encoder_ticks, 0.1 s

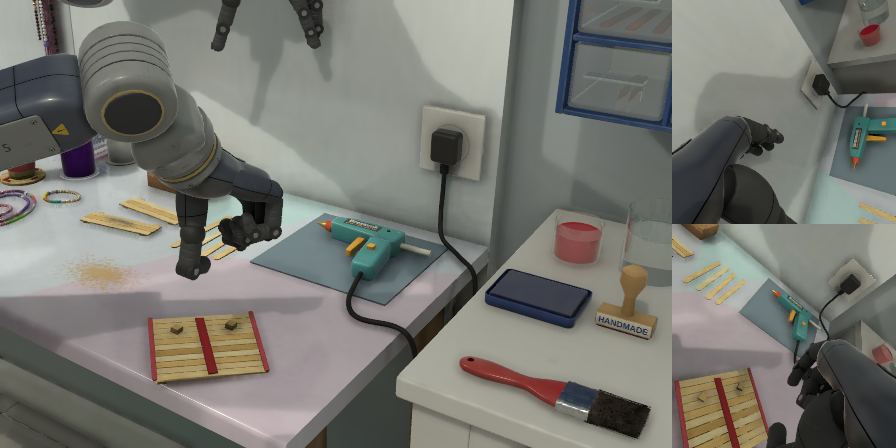R joints 11 -25 -10 130 23 -80 -47, 293 -110 826, 0 0 -100, 71 71 0, 25, tips 16 19 107, 16 75 108, 6 43 74, -10 40 66, -21 39 59. L joints 66 55 -82 136 36 -98 51, 383 192 969, 0 0 -100, -100 0 0, 96, tips 15 12 123, 21 -106 124, 4 -106 125, -13 -107 122, -28 -104 102. Torso joints 578. Camera 239 -812 1199, 20 88 -43, 97 -22 1
2174,1766,1931,3526,2305,1141,1519,25,16,19,107,16,75,108,6,43,74,-10,40,66,-21,39,59,2801,2677,1113,3591,2463,935,2626,96,15,12,123,21,-106,124,4,-106,125,-13,-107,122,-28,-104,102,578

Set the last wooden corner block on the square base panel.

done
